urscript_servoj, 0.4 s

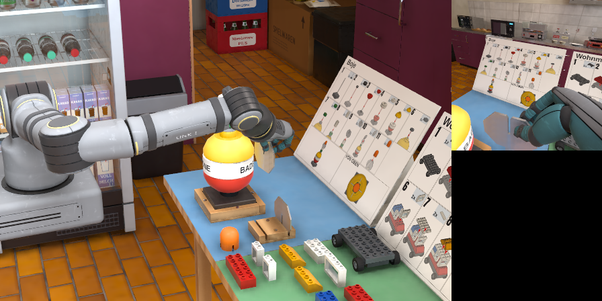R joints 89 88 96 88 -53 58 6, 515 -175 209, 1 62 -79, 100 -3 0, 0, tips 13 33 104, 18 44 106, 4 45 105. Torso joints 517. Base. Camera -53 -1454 805, 32 86 -40, 94 -35 -1
servoj([1.5565, 1.5297, 1.6814, 1.5415, -0.9295, 1.0079, 0.1024])
rq_move(255)
set_thumb([0.013, 0.033, 0.104])
set_index([0.018, 0.044, 0.106])
set_middle([0.004, 0.045, 0.105])
set_torso([0.517])
set_base([0.000, 0.000, 0.0000])

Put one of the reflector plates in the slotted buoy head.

servoj([1.4647, 1.3531, 1.8325, 1.4554, -0.8489, 1.1284, 0.2426])
set_thumb([0.014, 0.043, 0.100])
set_index([0.017, 0.037, 0.103])
set_middle([0.004, 0.043, 0.104])
set_base([0.000, 0.000, 0.0002])
